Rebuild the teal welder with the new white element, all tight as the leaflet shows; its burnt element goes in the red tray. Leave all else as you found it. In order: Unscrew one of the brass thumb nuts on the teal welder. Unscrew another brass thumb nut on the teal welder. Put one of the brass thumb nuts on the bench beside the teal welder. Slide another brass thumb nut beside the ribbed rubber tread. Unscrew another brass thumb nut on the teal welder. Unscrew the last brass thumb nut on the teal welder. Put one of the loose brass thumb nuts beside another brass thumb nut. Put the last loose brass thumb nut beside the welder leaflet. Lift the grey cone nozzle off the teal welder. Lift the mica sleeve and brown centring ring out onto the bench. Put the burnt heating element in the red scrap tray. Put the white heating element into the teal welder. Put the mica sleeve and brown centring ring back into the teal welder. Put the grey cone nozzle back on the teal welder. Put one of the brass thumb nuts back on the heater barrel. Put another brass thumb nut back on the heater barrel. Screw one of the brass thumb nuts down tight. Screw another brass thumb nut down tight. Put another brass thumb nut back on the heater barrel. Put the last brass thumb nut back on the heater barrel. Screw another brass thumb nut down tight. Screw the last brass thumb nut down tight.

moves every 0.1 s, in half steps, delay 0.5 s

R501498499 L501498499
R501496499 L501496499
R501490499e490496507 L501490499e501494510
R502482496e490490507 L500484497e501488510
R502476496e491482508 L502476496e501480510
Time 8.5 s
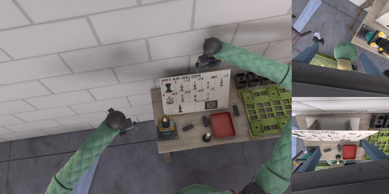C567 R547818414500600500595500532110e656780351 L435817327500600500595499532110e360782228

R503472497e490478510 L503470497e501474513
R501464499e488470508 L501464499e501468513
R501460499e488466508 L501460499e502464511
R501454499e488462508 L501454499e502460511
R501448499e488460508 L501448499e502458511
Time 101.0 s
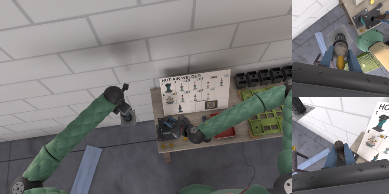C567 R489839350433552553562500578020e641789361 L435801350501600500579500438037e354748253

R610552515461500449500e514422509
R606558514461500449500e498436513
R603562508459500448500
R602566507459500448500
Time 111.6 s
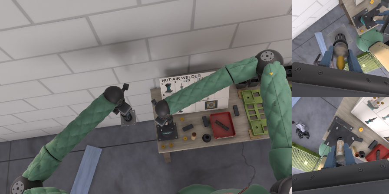C567 R486846349500600500562500579020e603751379 L435801350501600500579500438037e354748253

hold
hold
R504496499
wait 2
R504504499
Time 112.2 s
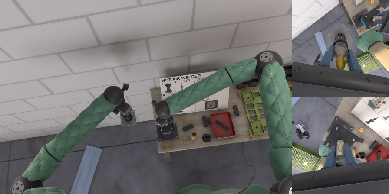C567 R486848348500600500562500579020e603753379 L435801350501600500579500438037e354748253

R504512499e486506499
R504518499
R504516499
R504516499
hold
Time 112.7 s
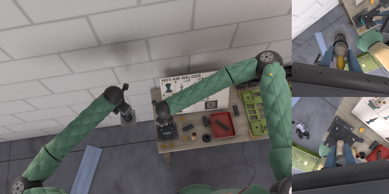C567 R487848348499600500562500579020e603753379 L435801350501600500579500438037e354748253

hold
R506504497
R506494497
R506492497
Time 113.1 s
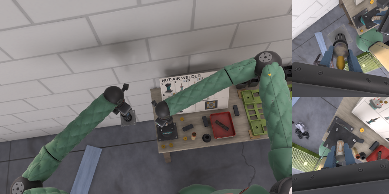C567 R486850349500600500562500579020e602753379 L435801350501600500579500438037e354748253

hold
hold
hold
hold
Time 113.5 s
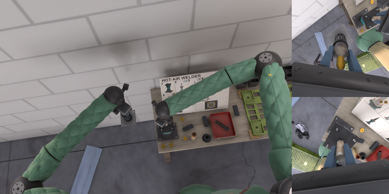C567 R486850349500600500562500579020e602753379 L435802350501600500579500438037e354749253

hold
R506494497
R506496497500500500524
hold
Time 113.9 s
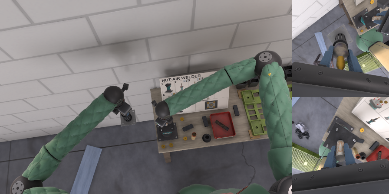C567 R486850349500600500562500579020e602753379 L435801350501600500579500438037e354748253

hold
hold
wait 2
R501498499
hold
